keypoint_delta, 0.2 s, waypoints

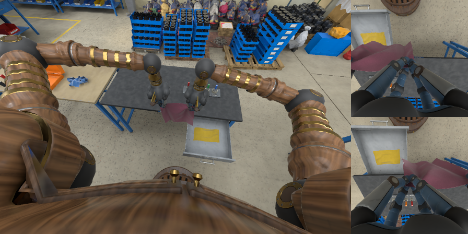R 105 599 417, -5 100 1, -60 -4 80, 1, tips 0 -8 180, 10 0 184, 0 13 181, -11 3 181. L -87 598 446, 5 100 -1, -80 4 -60, 0, tips 0 6 182, 13 0 184, -1 -11 184, -12 -4 181. Base. Camera 1742, 0 86 51, 100 0 0

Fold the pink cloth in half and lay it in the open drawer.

R500500501496500502501500495t500517489i470500482m500474484r527497483 L499500501501500499501500499t500479489i469500480m500532481r526504484 B474480500
